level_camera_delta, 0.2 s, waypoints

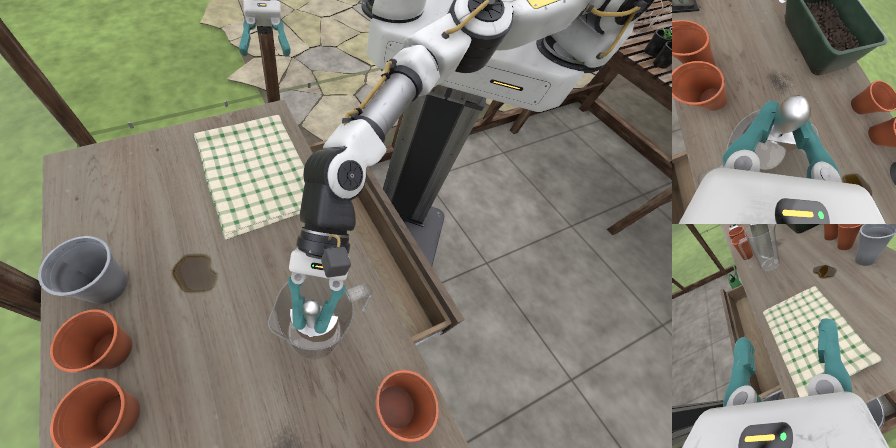R -127 398 667, 10 46 -88, -99 -4 -13, 72. L -9 437 118, -13 58 -80, -99 0 16, 11. Camera 1511, 5 85 52, 100 -5 0

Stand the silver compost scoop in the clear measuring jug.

R500500500500500500500 L500518500500500500535
